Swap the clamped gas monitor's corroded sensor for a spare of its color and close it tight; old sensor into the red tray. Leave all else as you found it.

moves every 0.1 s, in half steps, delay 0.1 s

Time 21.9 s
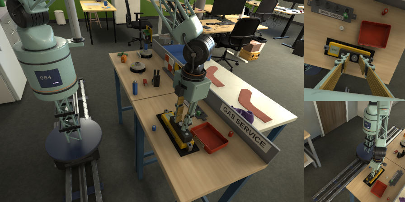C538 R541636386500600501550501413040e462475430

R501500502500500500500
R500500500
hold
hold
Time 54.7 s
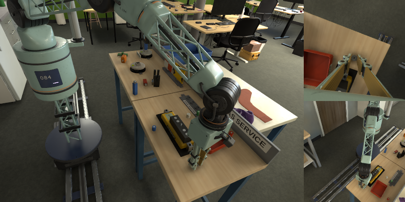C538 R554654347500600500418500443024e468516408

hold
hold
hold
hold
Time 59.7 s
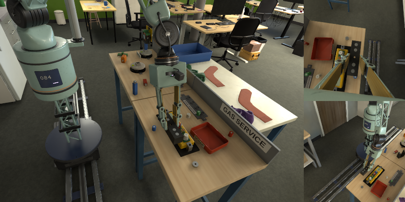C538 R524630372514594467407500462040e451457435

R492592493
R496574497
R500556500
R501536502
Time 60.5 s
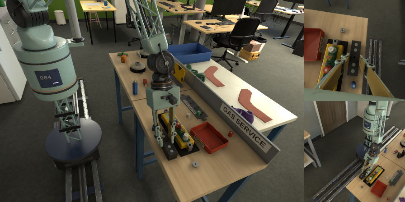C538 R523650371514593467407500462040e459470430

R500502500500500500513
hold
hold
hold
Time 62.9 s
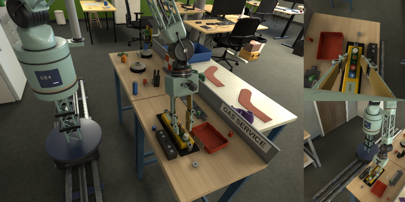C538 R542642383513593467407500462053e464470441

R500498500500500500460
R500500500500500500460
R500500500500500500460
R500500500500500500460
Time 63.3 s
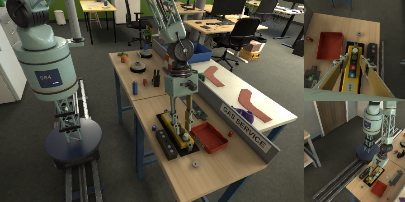C538 R542642383514593467407500462033e464470441

R500500500500500500467
hold
hold
hold
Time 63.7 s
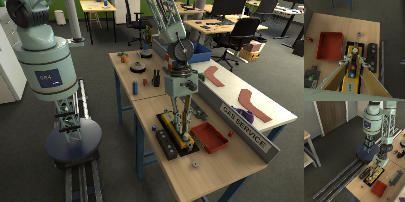C538 R542642383514593467407500462018e464470441

hold
R500496500
R500490500
R500482500
R500472500
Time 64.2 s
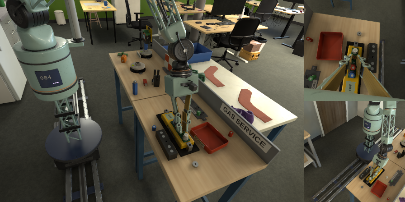C538 R542641383513593467407500462018e464470441

R501458502
R501446502
R512440501
R526440503
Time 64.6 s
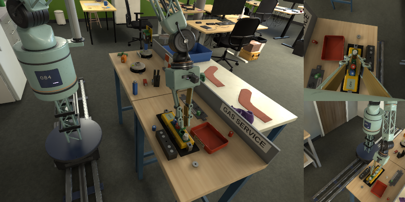C538 R543631383514593466407500462018e461464443

R546458505
R565480507
R579508509
R589534511
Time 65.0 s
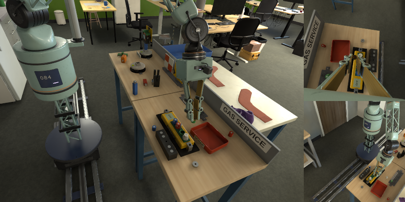C538 R554623385513594468407499463018e462463446

R586558509
R576574507
R553580504
R528578503
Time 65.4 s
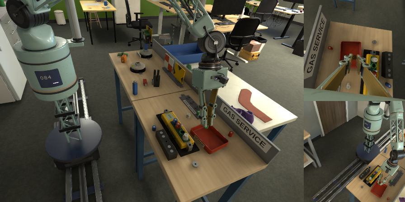C538 R571636387511594467407498463018e474481447

R512568501
R502552499
R498534501
R500520500
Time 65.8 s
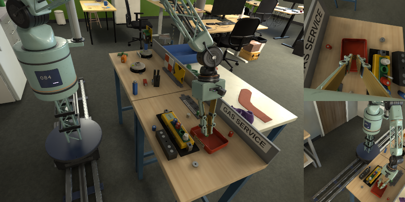C538 R573650387513593467407500462018e479492447

R498510501
hold
hold
hold
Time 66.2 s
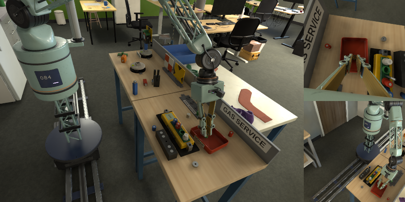C538 R573651387514593467407500462018e479493446

R500502500500500500522
hold
hold
hold
hold
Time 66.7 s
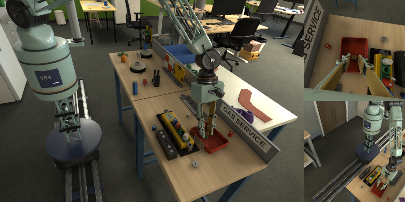C538 R573651387514593466407500462040e480493446

hold
R500496500
R500484500
R500468500
R499450507500498500500
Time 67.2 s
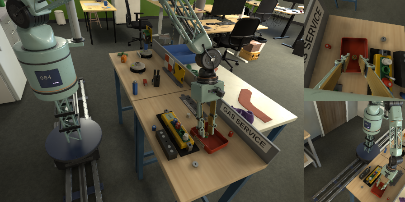C538 R573649387514593466407500462040e479491447

R500440518501494502500
R498440543501486502500
R496448568501480502500
R494462591501476502500
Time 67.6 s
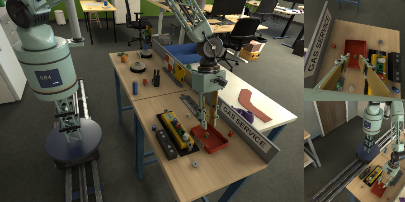C538 R573638392516593467410500457040e475482450

R496478601501474502500
R495496604501474502500
R496510597503474501500
R496524577503476501500
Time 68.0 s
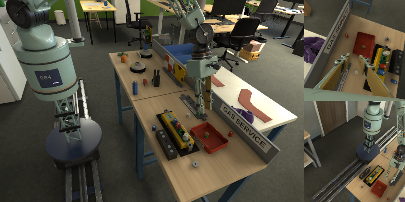C538 R572633416522593471421500439040e472470463

R498530552501476502500
R497528528502480499500
R498520510502486499500
R498510501
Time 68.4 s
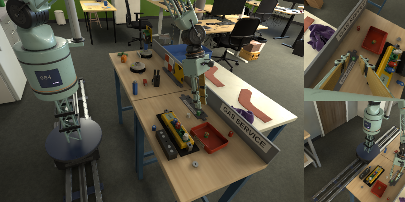C538 R572638425527593474431499428040e473471466

hold
hold
hold
R500512500
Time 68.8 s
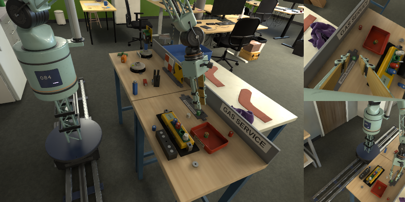C538 R571639425527593475433500426040e473471465

R500524500
R500538500
R500542500
R500536500
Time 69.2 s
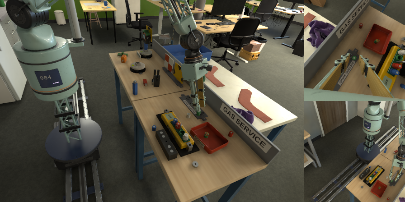C538 R571644426527593475433500426040e475474465

R500526500
R498518501
R500510500
hold
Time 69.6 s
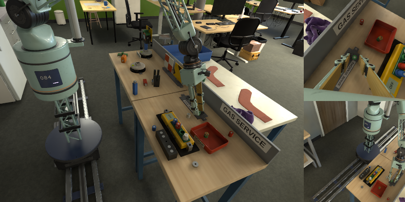C538 R571651426527593475433500426040e478479464

hold
R500500500
hold
R500500500500500500460
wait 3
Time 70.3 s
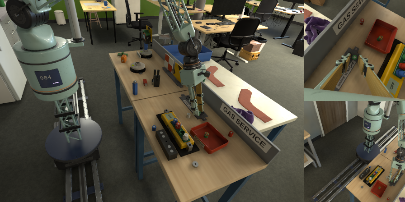C538 R571651426527593475433500426028e478479464

hold
hold
R500498500
R500486500
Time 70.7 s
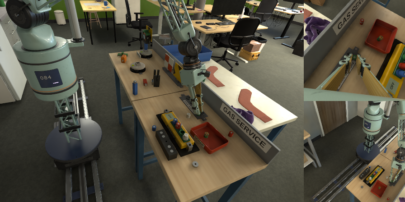C538 R571651426527593475433500426018e478479464

R499470498
R491448491500504500500
R484434481501508502500
R473426462501514502500
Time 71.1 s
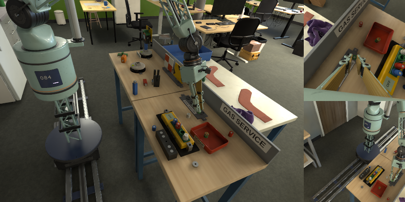C538 R571644425528593475432500426018e475474464

R464428446502518504500
R456438434504520503500
R452448430501520502500
R447460423499522503500
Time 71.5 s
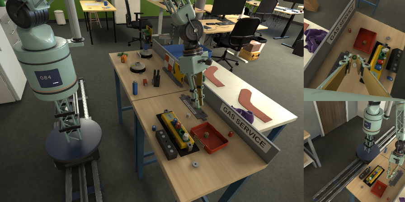C538 R563629414524593473424501435018e467463460

R445468420499522503500
R444484418499522503500
R445498420498522501500
R452516430496520500500
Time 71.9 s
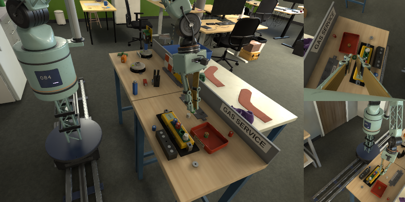C538 R551622397519594470415501448018e459458452

R460534443496520502500
R476552463496516502500
R488560479496510502500
R494552492
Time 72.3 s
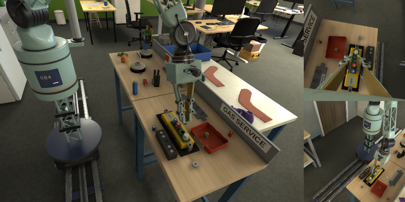C538 R543629384514593468408501460018e459461444

R497540499
R501526502
R501514502
hold
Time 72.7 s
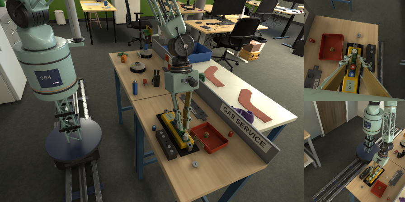C538 R542638383514593466408500462018e463467443

hold
hold
R500502500
R500504500
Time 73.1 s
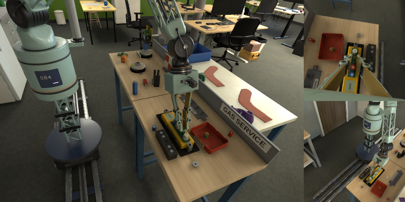C538 R542639383514593466408500462018e463468442

R500506500
R500508500
R500512500
R500512500
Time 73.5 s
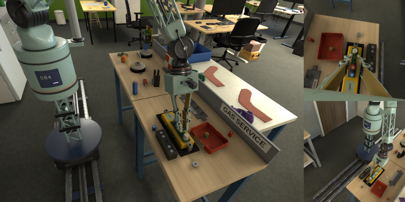C538 R542640383514593466408500462018e464468442

R500512500
R500512500
R500514500
R500516500
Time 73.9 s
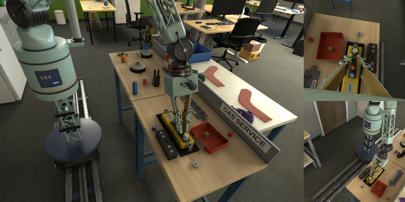C538 R542642383514593466408500462018e465470442

R500522500
R500526500
R500528500
R502502499500500500500
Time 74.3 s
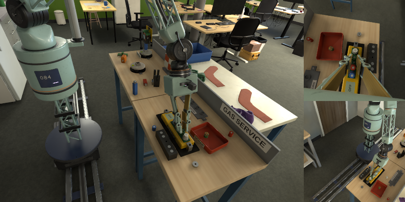C538 R542642383514592465408500462018e465470442

R500502500503500501500
hold
hold
hold
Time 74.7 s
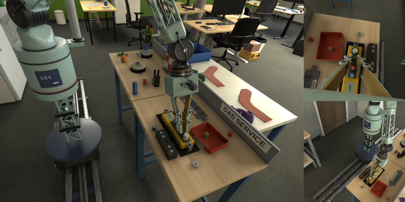C538 R542642383514593466407500462018e464470442

hold
R500502500503500501540
R500502500502500499540
R500504500500500500540
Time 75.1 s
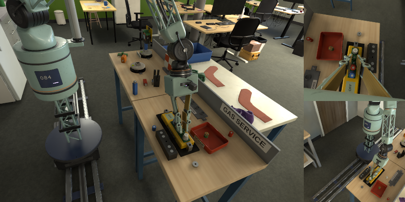C538 R542642383514593466407500462020e464470442

R500500500499500498537
R500498500
R500498500500500500500
hold
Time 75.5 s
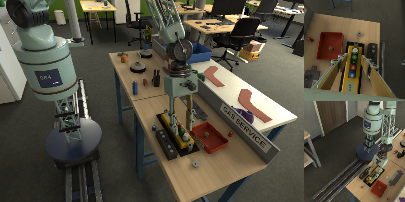C538 R542642383514593466407501462062e464470442

hold
R498498501
R500488500
R499474498
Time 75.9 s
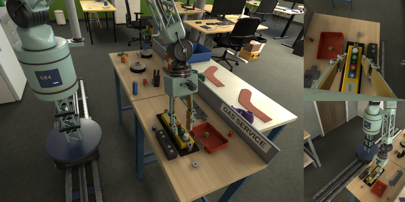C538 R542642383514593466407500462063e464470442

R495462498
R489458494
R472464482
R453474469501500502500
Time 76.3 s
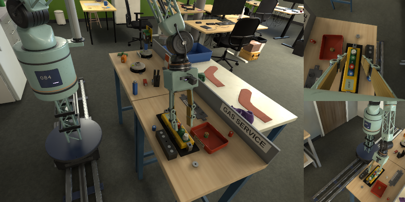C538 R540633382514593466408500462063e461464443

R435496460
R430514458503502501500
R441530463504502503500
R464536475
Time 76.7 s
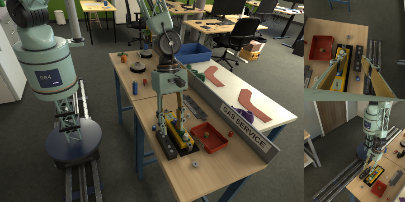C538 R527633374514593467407501462063e454459437

R482532491
R494520496
R499508498
hold
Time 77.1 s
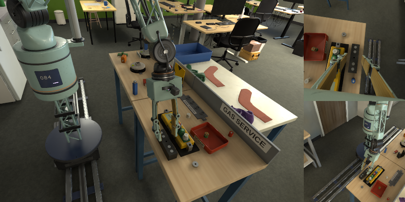C538 R523639371513594468407500462063e454462432

hold
hold
R500518500
R500534500502500499500
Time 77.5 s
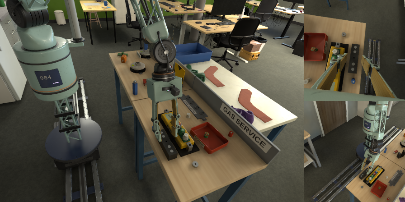C538 R523640371513594468407500463063e455464432

R500546500
R500542500500500500500
R500530500
R500518500
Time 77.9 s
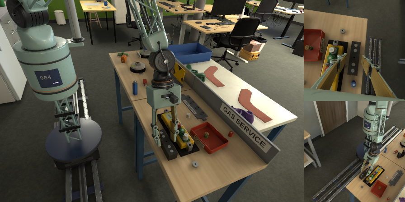C538 R523649371512594468407500463063e458469430

hold
R500500500
hold
hold
R500500500500500500473
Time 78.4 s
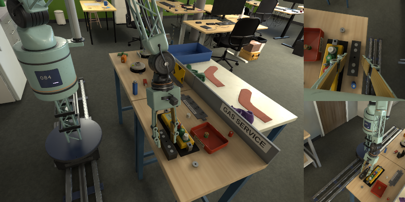C538 R523650371513594468407500463063e459470429

hold
hold
hold
hold
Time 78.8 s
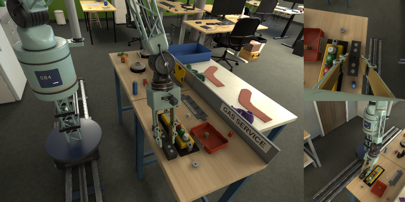C538 R523650371513594468407500463042e459470429

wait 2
R500500500500500500493
R500492500500500500504
R500480500
R504458503
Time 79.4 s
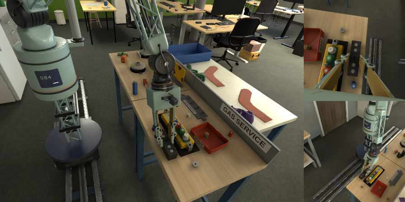C538 R523650371513594468407500463040e458470430

R509434509
R519420522
R534416535
R548428546
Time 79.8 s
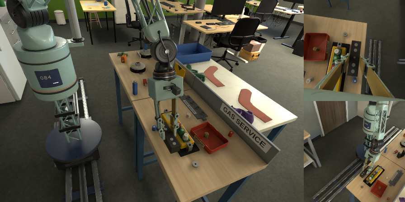C538 R526634374513594468407500462040e453459437

R556444553
R557468551
R545496541
R530520526
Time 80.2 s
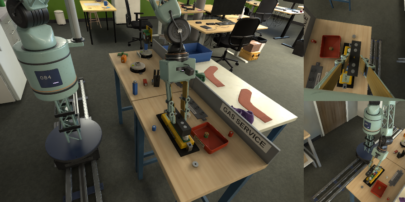C538 R536624384512594468407499463040e455456444

R515536513
R507542506
R503542501
R500530500
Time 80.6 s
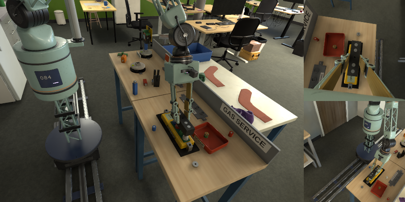C538 R541631388512594468407499463040e460461446

R497518499
R498510501
R500504500
R500500500
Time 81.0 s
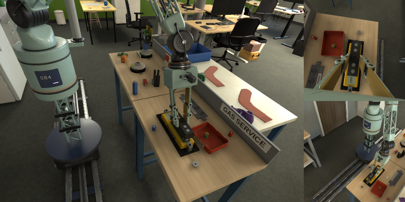C538 R540636388513594468407500463040e462464445

hold
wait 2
R500502500
R500506500
R499508498
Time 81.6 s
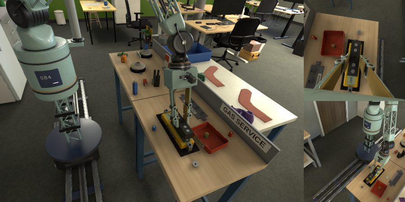C538 R540636388513594468407500463040e462464445

R500508500
R500510500
R500510500
R500510500
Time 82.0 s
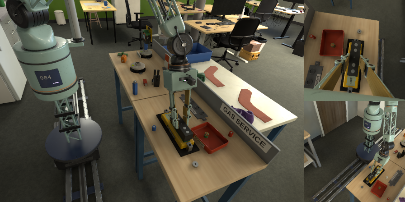C538 R540638388513594468407500463040e463466444

R500508500
R500510500
R500510500
R500510500
